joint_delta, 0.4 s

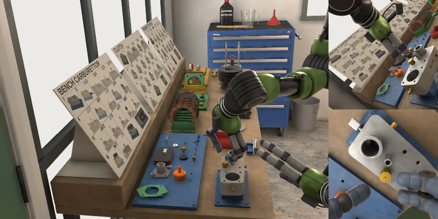R joints -37 7 94 -44 -99 -96, 470 -33 95, 3 -4 -100, -57 82 -5, 28, tips 0 -23 129, 12 23 130, -12 23 131. L joints 31 -19 101 59 -108 -63, 380 136 163, 56 -83 6, -51 -40 -76, 126, tips 0 75 145, 12 -74 147, -12 -74 147. Torso joints 776. Base. Camera 622 869 608, 1 -93 -37, -100 1 -6

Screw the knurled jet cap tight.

R500498470503524523494t500505498i500497499m500497499 B500500500
